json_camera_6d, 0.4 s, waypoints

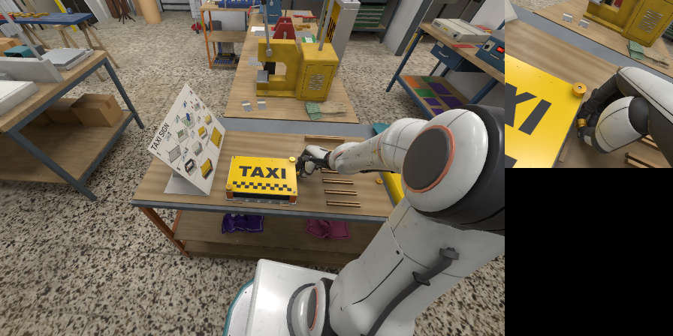R 211 19 847, -26 60 76, 7 -77 63, 6, tips 20 50 176, 34 78 179, 8 75 177, -14 59 81, -31 59 74. Base. Head 11 51. Camera 708, 0 -63 -78
{"arm": {"position": [0.211, 0.019, 0.847], "rotation": [-0.963, -0.218, -0.160, 0.070, -0.774, 0.630], "gripper": 0.006, "thumb": [0.020, 0.050, 0.176], "index": [0.034, 0.078, 0.179], "middle": [0.008, 0.075, 0.177], "ring": [-0.014, 0.059, 0.081], "little": [-0.031, 0.059, 0.074]}, "base": [0.000, 0.000, 0.000], "head": [0.200, 0.887]}

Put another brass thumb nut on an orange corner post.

{"arm": {"position": [0.246, 0.010, 0.848], "rotation": [-0.987, -0.140, -0.081, 0.067, -0.808, 0.585], "gripper": 0.000, "thumb": [0.023, 0.060, 0.174], "index": [0.032, 0.068, 0.176], "middle": [0.008, 0.074, 0.176], "ring": [-0.015, 0.062, 0.079], "little": [-0.030, 0.059, 0.073]}, "base": [0.000, 0.000, 0.000], "head": [0.200, 0.887]}
